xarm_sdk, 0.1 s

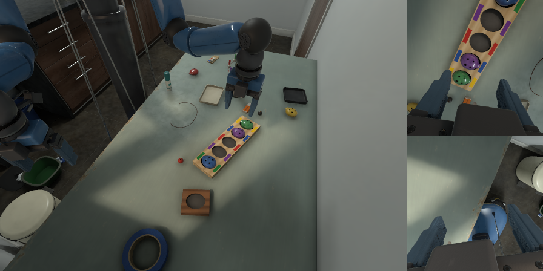R 577 -65 181, 0 0 -100, 0 -100 0, 94. L 456 461 171, 0 0 -100, -58 -82 0, 69. Base. Camera 887 267 598, -61 11 -78, 17 99 0
right.set_servo_cartesian([576.7, -65.3, 181.4, -180.0, 0.0, 0.0])
right.set_gripper_position(850)
left.set_servo_cartesian([456.0, 460.8, 170.9, 179.8, -0.1, -35.2])
left.set_gripper_position(624)
base.move(0.0, 0.0, 0.0)

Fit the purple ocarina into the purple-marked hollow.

right.set_servo_cartesian([576.6, -65.2, 181.5, -180.0, 0.0, 0.0])
left.set_servo_cartesian([445.0, 477.7, 156.6, 179.8, -0.1, -43.7])
